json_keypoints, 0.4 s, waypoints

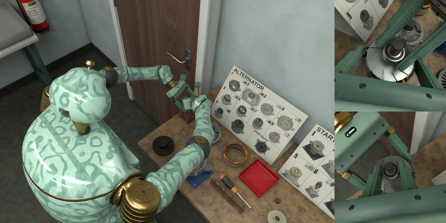R 599 140 150, 32 69 -65, 91 -42 1, 32. L 599 140 115, 20 -75 -63, -97 -26 0, 93. Base. Camera -71 -521 1283, 38 47 -80, 76 -65 -3
{"right": {"points": [560.5, 57.8, 228.2, 575.5, 150.9, 149.7, 622.6, 129.4, 150.2]}, "left": {"points": [575.2, 230.7, 190.0, 544.9, 125.7, 115.0, 653.9, 155.2, 114.7]}, "base": [0.0, 0.0, 0.000]}

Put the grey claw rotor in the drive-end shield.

{"right": {"points": [550.6, 47.8, 290.3, 570.7, 139.4, 212.6, 608.5, 122.2, 213.2]}, "left": {"points": [565.5, 222.5, 250.3, 541.2, 118.4, 175.4, 640.2, 145.4, 176.1]}}
